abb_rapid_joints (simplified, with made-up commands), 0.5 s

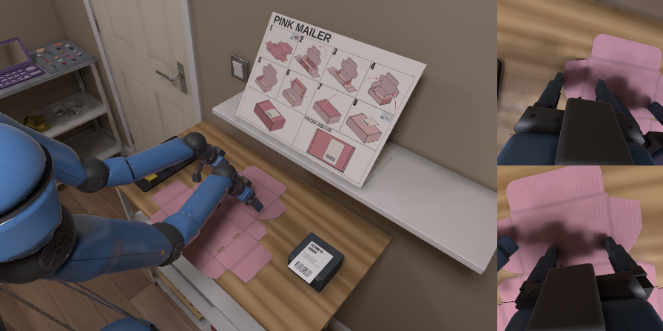R joints -21 28 55 -11 -58 24, 657 -33 869, 46 0 -89, 1 -100 0, 94. L joints -11 26 62 -4 -58 13, 687 113 895, 50 -4 -86, 1 -100 5, 64. Torso joints 779. Base. Camera 86 -591 1808, 52 50 -70, 69 -72 0
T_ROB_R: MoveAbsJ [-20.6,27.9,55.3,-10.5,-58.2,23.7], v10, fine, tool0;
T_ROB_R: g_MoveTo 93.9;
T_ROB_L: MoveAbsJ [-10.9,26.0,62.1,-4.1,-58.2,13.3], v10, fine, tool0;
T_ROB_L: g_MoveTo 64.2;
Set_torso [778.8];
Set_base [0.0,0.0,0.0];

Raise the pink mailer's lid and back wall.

T_ROB_R: MoveAbsJ [-20.3,29.8,49.3,-10.4,-54.8,24.1], v50, fine, tool0;
T_ROB_R: g_MoveTo 94.0;
T_ROB_L: MoveAbsJ [-12.3,27.5,61.1,-1.8,-58.6,14.3], v60, fine, tool0;
T_ROB_L: g_MoveTo 60.0;
Set_torso [777.3];
